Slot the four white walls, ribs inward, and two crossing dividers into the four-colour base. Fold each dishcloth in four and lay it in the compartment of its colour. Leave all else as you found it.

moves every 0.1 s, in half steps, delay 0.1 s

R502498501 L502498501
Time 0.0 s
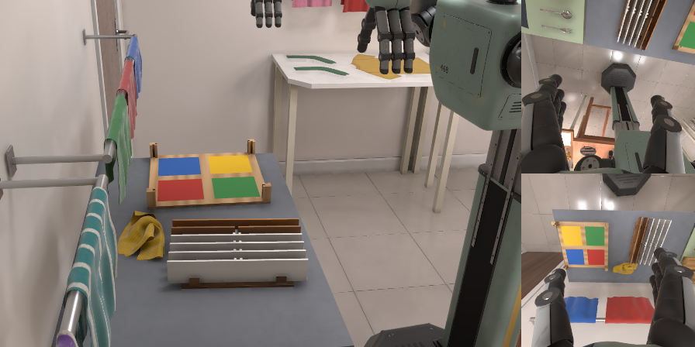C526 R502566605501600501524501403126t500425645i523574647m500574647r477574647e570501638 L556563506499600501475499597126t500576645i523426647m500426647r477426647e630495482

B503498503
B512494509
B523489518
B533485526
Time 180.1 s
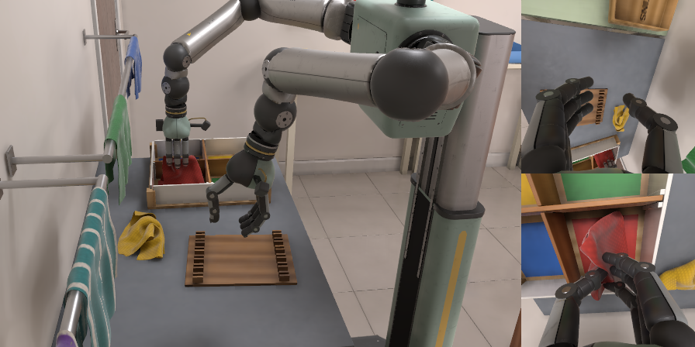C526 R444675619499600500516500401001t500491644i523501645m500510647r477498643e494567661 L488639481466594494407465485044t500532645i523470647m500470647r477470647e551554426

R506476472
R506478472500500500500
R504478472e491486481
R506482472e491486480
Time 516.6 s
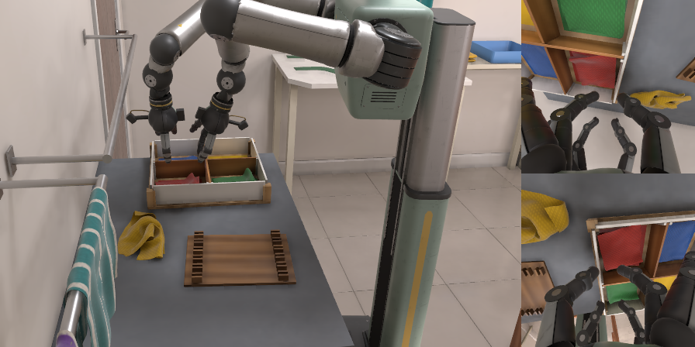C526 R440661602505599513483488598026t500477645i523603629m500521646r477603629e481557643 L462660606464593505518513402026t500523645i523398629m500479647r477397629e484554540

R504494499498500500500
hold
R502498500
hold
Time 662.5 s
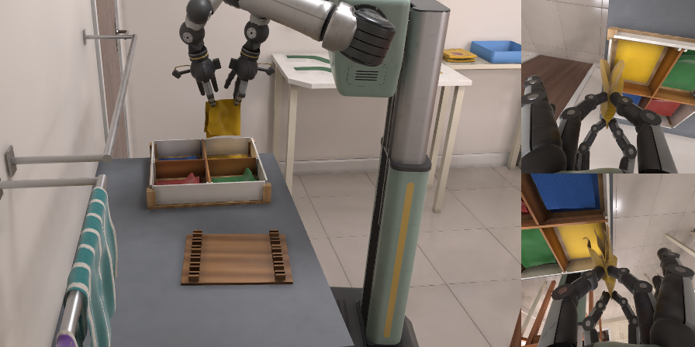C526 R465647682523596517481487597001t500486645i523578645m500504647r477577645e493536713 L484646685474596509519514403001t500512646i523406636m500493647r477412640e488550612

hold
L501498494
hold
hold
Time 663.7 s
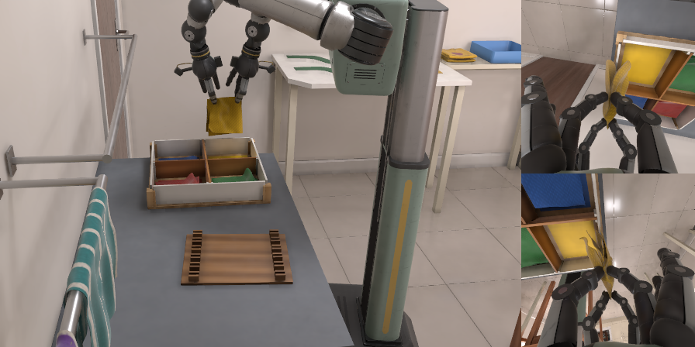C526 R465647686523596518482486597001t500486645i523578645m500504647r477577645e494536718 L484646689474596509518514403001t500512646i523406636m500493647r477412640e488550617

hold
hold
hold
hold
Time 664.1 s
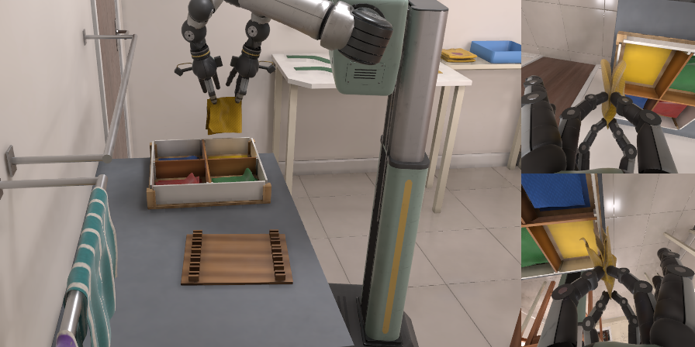C526 R465647686523596518482487597001t500486645i523578645m500504647r477577645e494536718 L484646689474596509518514403001t500512646i523406636m500493647r477412640e488550617

hold
R502498500
hold
hold
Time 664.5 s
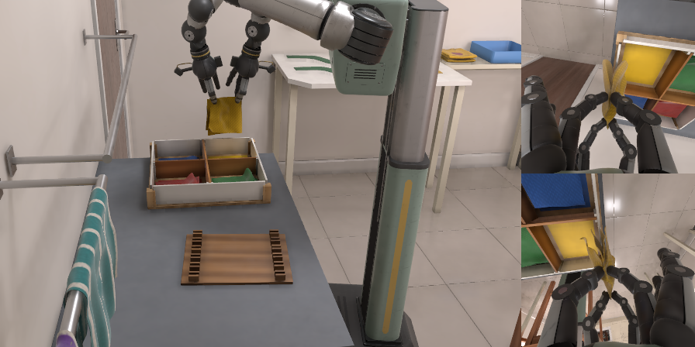C526 R465647686523596518482486597001t500486645i523578645m500504647r477577645e494536718 L484646689474596509518514403001t500512646i523406636m500493647r477412640e488550617

hold
hold
hold
hold
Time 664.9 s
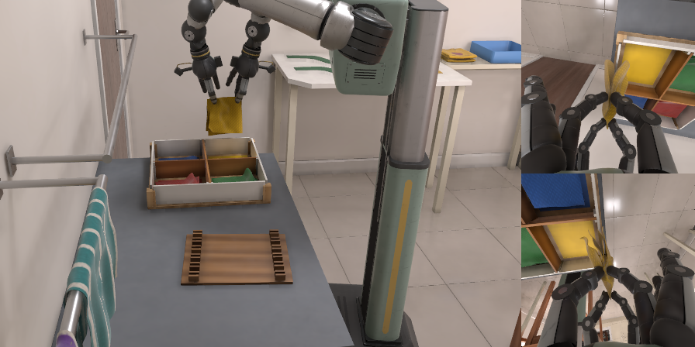C526 R465647686523596518482486597001t500486645i523578645m500504647r477577645e494536718 L484646689474596509518514403001t500512646i523406636m500493647r477412640e488550617

hold
hold
hold
hold
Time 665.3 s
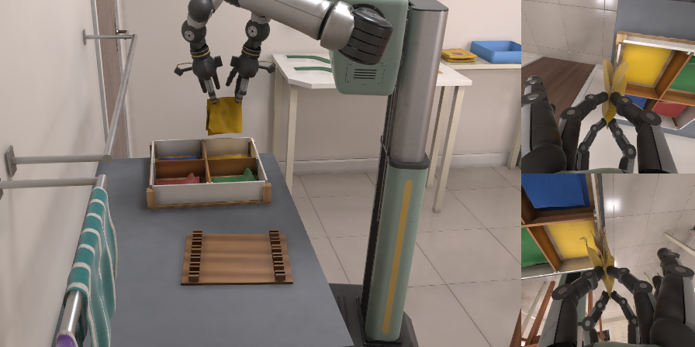C526 R465647686523596518482486597001t500486645i523578645m500504647r477577645e494536718 L484646689474596509518514403001t500512646i523406636m500493647r477412640e488550617

hold
R502500501502500501500 L503500503502500501500
R502500508504500501500 L502500508504500501500
R501500514506500501500 L503502512506500501500
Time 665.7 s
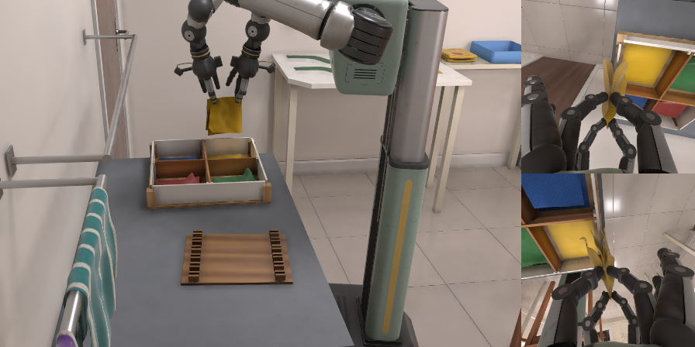C526 R465648687523596518482486597001t500486645i523578645m500504647r477577645e494536718 L484646690474596510518515403001t500512646i523406636m500493647r477412640e489550617

R502502518509500502500 L502502518509500502500
R501504522513500503500 L501504522511500504500
R501504529515500503500 L502506526515500503500
R501504529515500503500 L503506528515500503500
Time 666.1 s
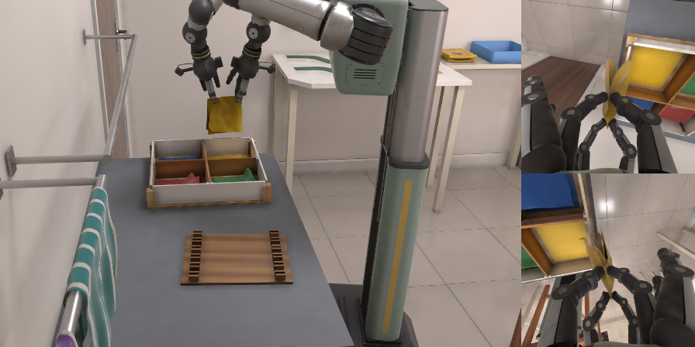C526 R465648691522594525482479596001t500486645i523578645m500504647r477577645e493536716 L484647694473595516517521404001t500512646i523406636m500493647r477412640e488552617

R501506529515500503500 L501506529515500503500
R502508526515500503500 L502510526513500503500
R502512524513500503500 L502514524513500501500
R501520520513502501500 L503520520513502501500
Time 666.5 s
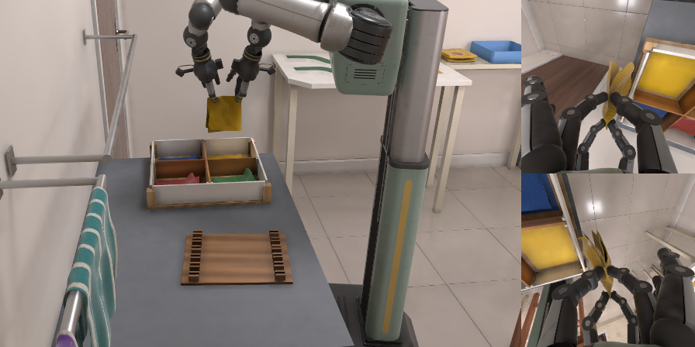C526 R464650698520592535483468593001t500486645i523578645m500505647r477577645e493537714 L484649701471592525517531407001t500512646i523406636m500493647r477412640e487555617

R501526514511500502500 L501524514511500502500
R502530508509500502500 L502528508509500502500
R502530501 L502530501e498516499
R501530498502500501500 L501532498504500501500
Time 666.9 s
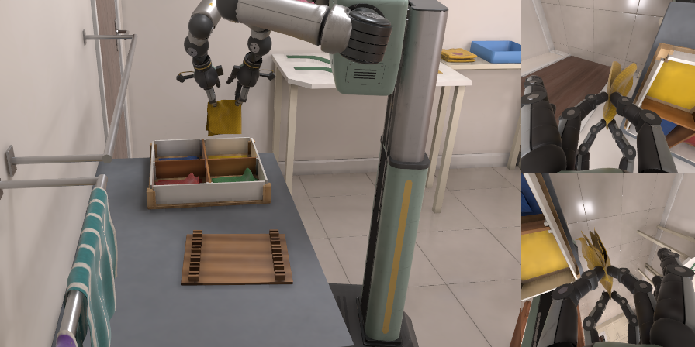C526 R464656702519589542484461591001t500486645i523578645m500505647r477577645e490541710 L484654705470590533517539409001t500512646i523406636m500493647r477412640e486561617

R503530497504500501500 L503530497504500501500
R503530493 L504530493504500501500
R502530489502500501500 L504530489
R505528485 L504526483
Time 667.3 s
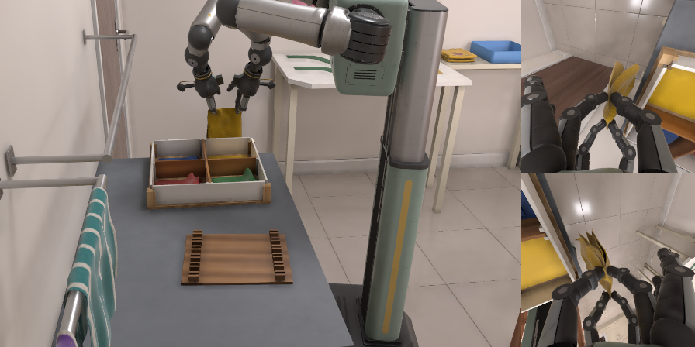C526 R464662702519588544484459590001t500486645i523578645m500505647r477577645e488547708 L484661705469589535516541410001t500512646i523406636m500493647r477412640e486565617

R505524478 L505522478
R508518471 L508518471
R507512468 L507514468
R506510466 L506510466e491500478
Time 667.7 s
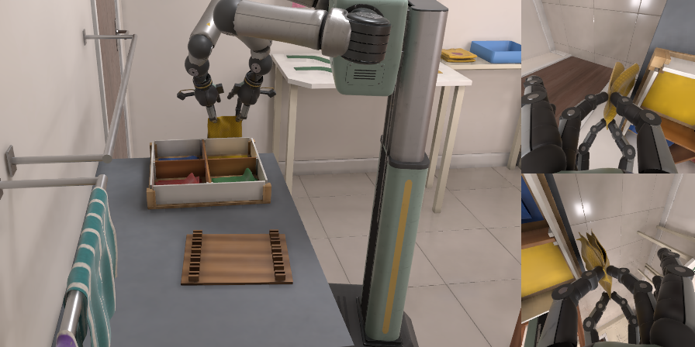C526 R465668698519588544484458590001t500486645i523578645m500505647r477577645e486551704 L484667702469588535516541410001t500512646i523406636m500493647r477412640e484568614

R506508466 L507508468e491500480
R507506468 L507506468e492500475
R509508467 L507508468e491504478
R507508470498500500500 L505508468e491504480
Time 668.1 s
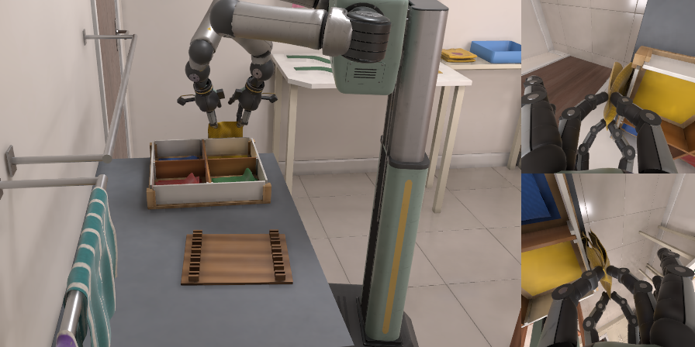C526 R466671690518588544484458590001t500486645i523578645m500505647r477577645e485554699 L486669694469588535516542410001t500512646i523406636m500493647r477412640e482568609

R507508468 L507508468498500499500e493502479
R507510468498500499500 L507510468e493500481
R507510468 L507510468498500500500e493504481
R507510470 L507510468e493504481
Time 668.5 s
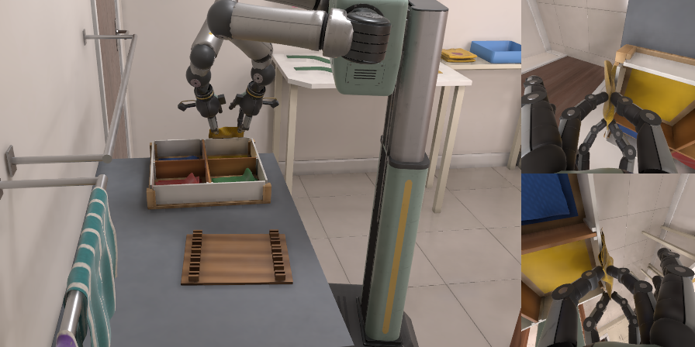C526 R467673684519588543484460590001t500486645i523578645m500505647r477577645e485556695 L486672687470589534516541410001t500512646i523406636m500493647r477412640e481568605

R507510470498500500500 L507512468498500500500
R507510470 L505512470498500499500
R507512470498500500500 L507512470498500499500
R505512470496500501500 L507512470496500501500
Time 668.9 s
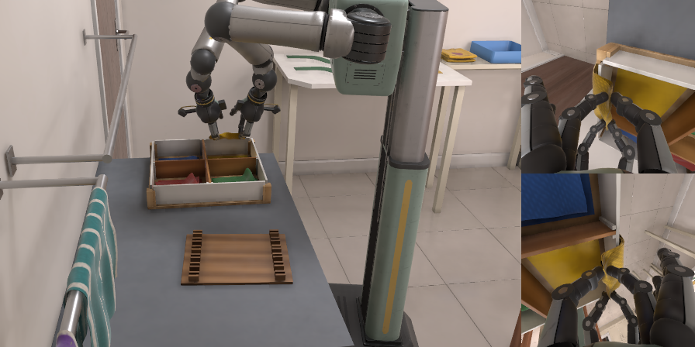C526 R468676677519589542484460590001t500486645i523578645m500505647r477577645e485559690 L488675680470589533516539410001t500512646i523406636m500493647r477412640e480569601

R505512470 L507512470
R508512471498500499500 L508512471498500499500
R507514470498500499500 L505514470498500499500
R507512470496500499500 L505512470496500499500
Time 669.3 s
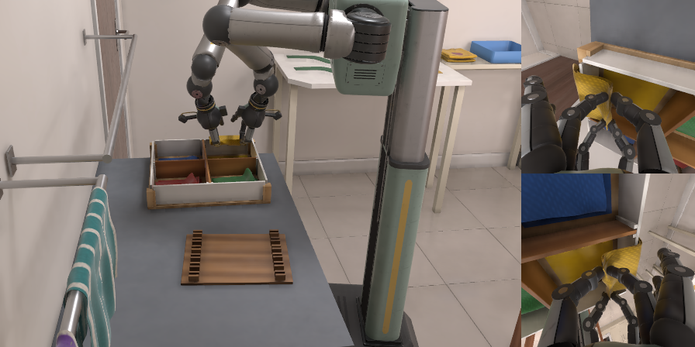C526 R469679671519589540484462591001t500486645i523578645m500505647r477577645e485562687 L489678674470590532516538409001t500512646i523406636m500493647r477412640e479571598

R507510470496500501500 L507510470496500499500e497498488
R507508470494500501500 L507508470496500499500
R507506470494500499500 L505506470496500499500
R506504474496500499500 L506506472494500499500
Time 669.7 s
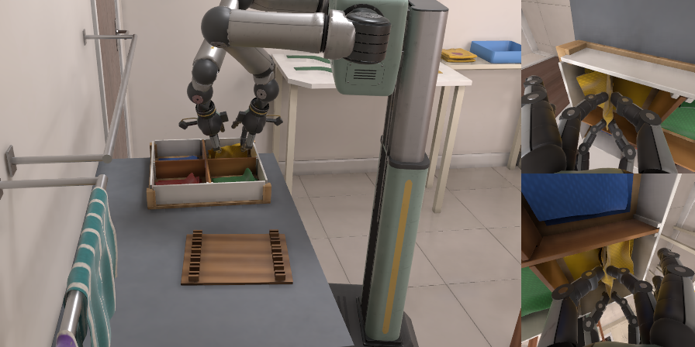C526 R470682664519591537484465592001t500486645i523578645m500505647r477577645e485565683 L490680667471591529517535408001t500512646i523406636m500493647r477412640e479571595

R505504478496500499500 L505504478
R505502485 L505502485496500501500
R504500489498500500500 L504500489
hold
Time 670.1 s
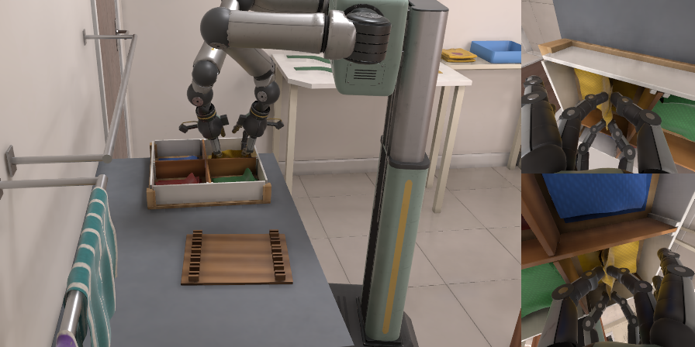C526 R471683659520592535484468593001t500486645i523578645m500505647r477577645e485566681 L490681662471592526517532407001t500512646i523406636m500493647r477412640e478571593

L501498498
hold
hold
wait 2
R502498501 L503500503
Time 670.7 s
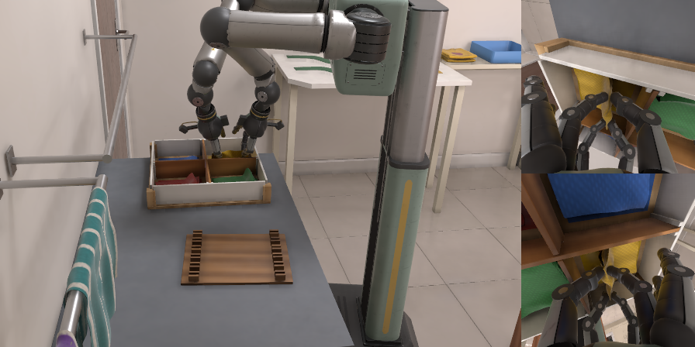C526 R471683658520592534484469594001t500486645i523578645m500505647r477577645e485566681 L490682661471592525517531406001t500512646i523406636m500493647r477412640e478571592

R503498505 L503500505
hold
hold
hold
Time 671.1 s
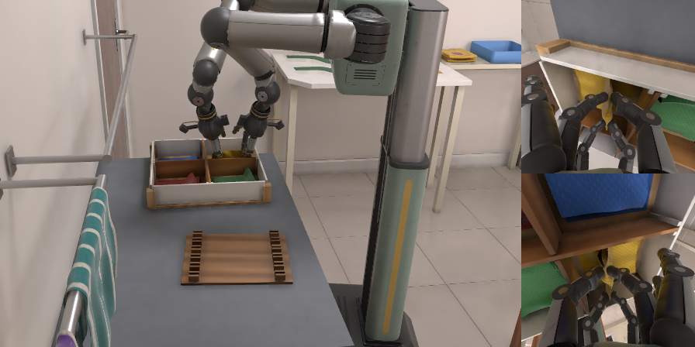C526 R471683658520592534484469594001t500486645i523578645m500505647r477577645e485566682 L491682662471592525517531406001t500512646i523406636m500493647r477412640e478571593

R501496498t500508497i500501499m500487494r500501500 L503494497t500495498r500499499
R503492495t500503498i500508495m500496496r500509496 L503490497t500500499i500497497m500501499r500495497
R503488495t500496499i500519489m500509499r500518490 L503490495t500507499i500496496m500491500r500489493
R503488497t500492500i500518489m500516500 L503490495t500510499m500486500r500486490
R503490497t500491501i500513491m500516501r500513491 L501490496t500510500i500495496m500487500
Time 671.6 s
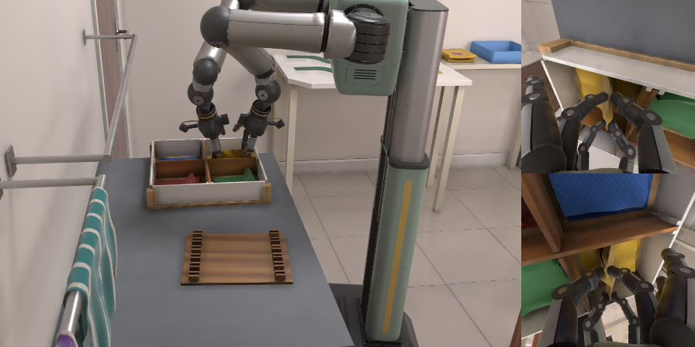C526 R471682658520592534484469594003t500485644i523586641m500507646r477586641e485565681 L491680661471592525516531406003t500513645i523406636m500492646r477407637e478570592

R503490495i500509492m500511501r500511492 L501490496
R503490495t500497500m500504500 L503490495
R503490495t500499500 L503490495i500496497e500488498
R503490497 L503490497i500496497
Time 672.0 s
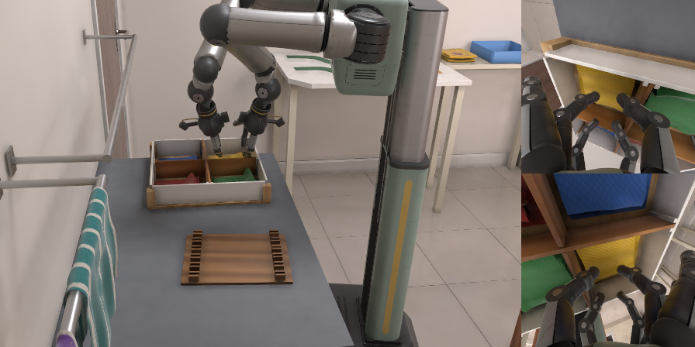C526 R471680657520592534484469594026t500478645i523600630m500521647r477601631e486564681 L491678660471592526516531406025t500522645i523403634m500479646r477398629e478569591

R503490497i500501500 L503490497i500496497
R503490497498500499500 L503490497i500496496
R501488496 L501488496498500499500i500497497
R501484498498500500500 L501486496496500499500
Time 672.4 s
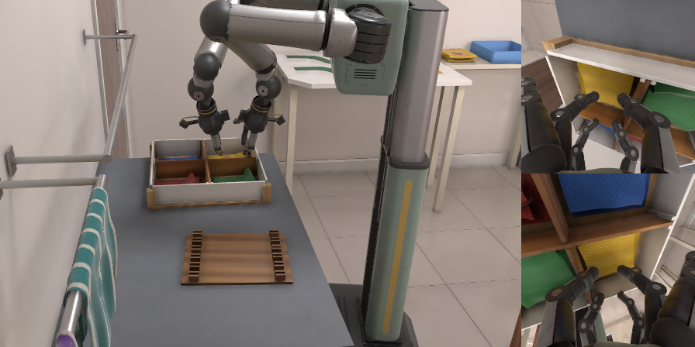C526 R472678656520592534483469594026t500477645i523603628m500521646r477602629e486563681 L491676659471592526517531406026t500523645i523400631m500479646r477398629e478567591

R503480495496500499500 L503480495496500499500
R505474495494500499500 L505474495494500499500
R505472495494500499500 L503472495494500499500
R503470495494500499500 L503470495494500499500
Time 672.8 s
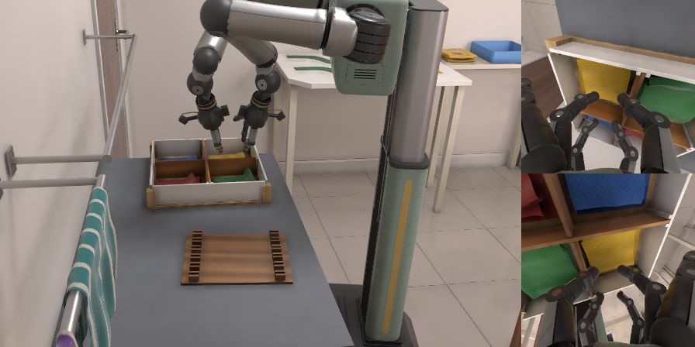C526 R472674655521593531483472595026t500477645i523603629m500521646r477602629e486560684 L491672658472593522517528405026t500523645i523398629m500479646r477398629e479563591

R501468496494500499500 L503468497494500499500
R501468498494500499500 L501468498494500499500e505470505
R504468499493500497500 L502470500494500499500e505470503
R504468501495500497500 L502470500494500499500e507472504
